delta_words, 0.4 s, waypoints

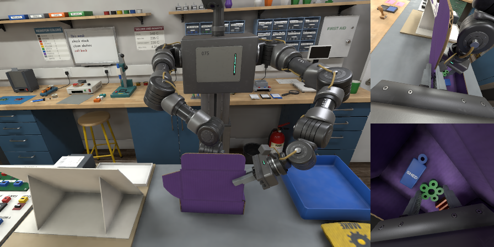R 71 647 615, 0 100 0, -58 0 -81, 53. L 146 498 522, -83 54 13, 15 0 99, 7. Base. Camera 673, -2 47 88, 100 5 0

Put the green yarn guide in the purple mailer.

R down 8 close 6 L right 1 down 4 near 1 tipaway 0 close 7 B500500500
